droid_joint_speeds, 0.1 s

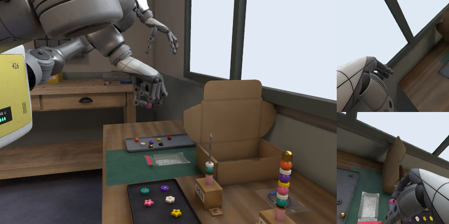R joints 100 43 -69 115 -110 95 -74, 517 5 177, 4 13 -99, 98 -21 1, 2, tips 18 38 122, 19 65 123, 7 48 67, -11 46 60. L joints 61 100 -26 115 94 -83 38, 548 460 338, 0 0 -100, -100 0 0, 104, tips 9 10 133, 25 -112 135, 6 -113 135, -11 -113 131. Torso joints 578. Camera 559 -678 323, 2 97 -23, 100 -2 0

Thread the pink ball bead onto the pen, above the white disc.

[-0.23, 0.71, 0.11, 0.11, 0.07, -0.42, -0.80, 1.00, 0.000, 0.000, 0.000, 0.000, 0.000, 0.000, 0.000, 0.000, 0.000, 0.000, 0.000, 0.000, 0.00, 0.00, 0.00, -0.01, 0.00, 0.00, -0.01, 0.00, 0.000, 0.000, 0.000, 0.000, 0.000, 0.000, 0.000, 0.000, 0.000, 0.000, 0.000, 0.000, 0.000]
